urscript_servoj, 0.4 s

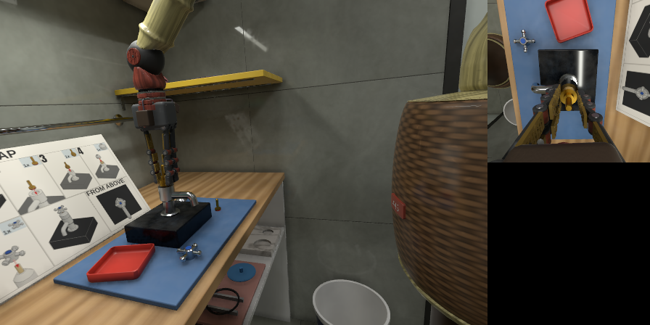R joints 6 39 27 70 0 43 -92, 712 -76 980, 1 0 -100, 100 -7 1, 28. Torso joints 378. Base. Camera 366 474 1131, 24 -95 -21, -97 -22 -9
servoj([0.1112, 0.6820, 0.4776, 1.2248, -0.0004, 0.7444, -1.6092])
rq_move(201)
set_torso([0.378])
set_base([0.000, 0.000, 0.0000])

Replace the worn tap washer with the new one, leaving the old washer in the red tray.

servoj([0.1125, 0.6809, 0.4786, 1.2244, 0.0045, 0.7478, -2.5194])
rq_move(219)
set_base([0.000, 0.000, 0.0002])
